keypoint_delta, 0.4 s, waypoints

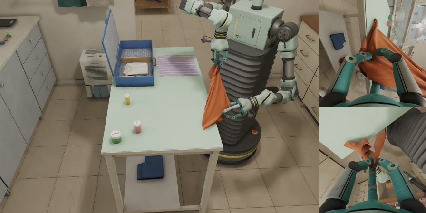R 302 733 1179, 3 100 -4, 89 0 46, 0, tips 0 -4 147, 4 9 147, -10 4 149. L 358 979 1055, -93 34 -15, -23 -83 -50, 14, tips 0 16 148, 3 -9 144, -19 6 147. Base. Camera 1855, 0 66 75, 100 1 0

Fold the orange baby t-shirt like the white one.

R490486491457501477544501523t500531476i466475463m541478460 L498487496478422456519575548t500546498i548479502m467464499 B499500501
